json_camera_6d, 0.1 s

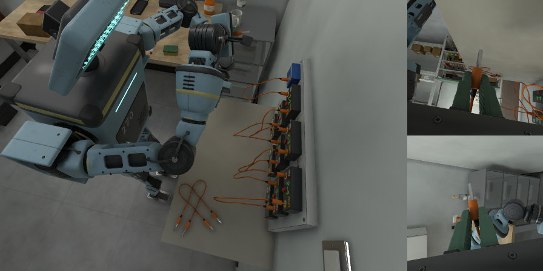R 102 -338 650, 46 -46 76, 14 88 45, 12. L 49 -152 962, -30 94 17, 92 33 -20, 12. Base. Camera 896, 0 -47 -88
{"right": {"position": [0.102, -0.338, 0.650], "rotation": [0.876, 0.099, -0.473, 0.142, 0.883, 0.448], "gripper": 0.012}, "left": {"position": [0.049, -0.152, 0.962], "rotation": [0.244, -0.102, 0.964, 0.923, 0.328, -0.199], "gripper": 0.012}, "base": [0.000, 0.000, 0.000]}

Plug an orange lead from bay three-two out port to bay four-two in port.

{"right": {"position": [0.099, -0.320, 0.660], "rotation": [0.864, 0.125, -0.487, 0.122, 0.887, 0.446], "gripper": 0.000}, "left": {"position": [0.051, -0.153, 0.962], "rotation": [0.312, -0.117, 0.943, 0.913, 0.312, -0.263], "gripper": 0.001}, "base": [0.000, 0.000, 0.000]}
